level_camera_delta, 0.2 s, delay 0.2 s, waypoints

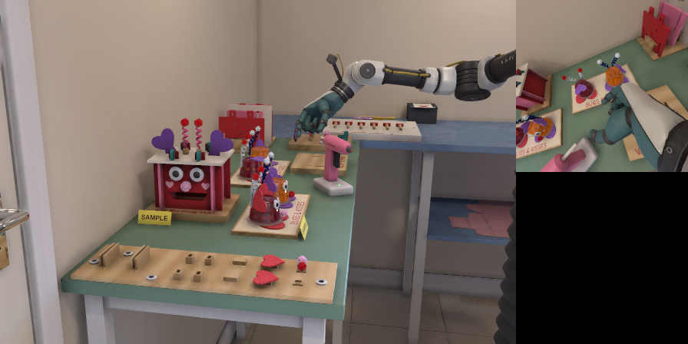R 145 301 1529, -28 63 -73, -75 33 58, 39, tips 15 10 125, 15 84 125, 7 44 74, -10 41 66, -21 39 59. Base. Camera 434, 0 27 96, 100 0 0

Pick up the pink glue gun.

R514497498498482521501t500499500m500500500r500500500l500500500 B500500500
